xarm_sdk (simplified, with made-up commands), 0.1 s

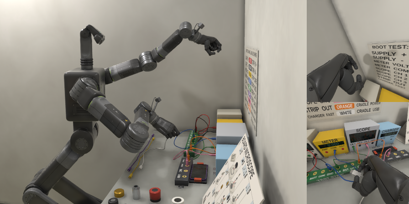R 451 -70 849, 40 47 -79, 68 -73 -9, 5, tips 19 33 106, 18 60 108, 6 45 63, -10 43 55, -22 42 50. L 724 58 1258, 42 -15 -90, -82 -49 -30, 9, tips 17 -30 107, 18 -64 108, 7 -44 74, -10 -40 66, -21 -39 59. Base. Camera 280 -1491 1339, 5 98 -21, 100 -6 -5
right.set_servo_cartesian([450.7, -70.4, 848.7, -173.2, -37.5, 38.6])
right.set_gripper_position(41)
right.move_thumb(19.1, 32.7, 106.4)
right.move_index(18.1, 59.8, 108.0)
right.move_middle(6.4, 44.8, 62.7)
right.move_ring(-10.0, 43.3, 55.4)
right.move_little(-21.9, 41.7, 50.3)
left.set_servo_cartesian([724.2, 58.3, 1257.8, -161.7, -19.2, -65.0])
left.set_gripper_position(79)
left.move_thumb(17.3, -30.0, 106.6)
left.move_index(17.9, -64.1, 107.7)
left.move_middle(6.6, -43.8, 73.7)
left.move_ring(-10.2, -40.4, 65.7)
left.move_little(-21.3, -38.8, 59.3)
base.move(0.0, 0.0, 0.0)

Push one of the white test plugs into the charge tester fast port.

right.set_servo_cartesian([459.3, -125.0, 850.6, -172.6, -37.8, 31.7])
right.set_gripper_position(0)
right.move_thumb(18.9, 38.7, 102.6)
right.move_index(19.1, 52.7, 103.8)
right.move_middle(6.4, 44.9, 62.6)
right.move_ring(-10.1, 43.6, 55.2)
right.move_little(-21.5, 41.7, 50.3)
left.set_servo_cartesian([724.2, 58.3, 1258.0, -161.7, -19.2, -65.0])
left.set_gripper_position(75)
left.move_thumb(17.4, -30.1, 106.6)
left.move_index(17.5, -63.5, 106.9)
left.move_middle(6.6, -43.9, 73.3)
left.move_ring(-10.2, -40.4, 65.8)
left.move_little(-21.2, -38.9, 59.1)
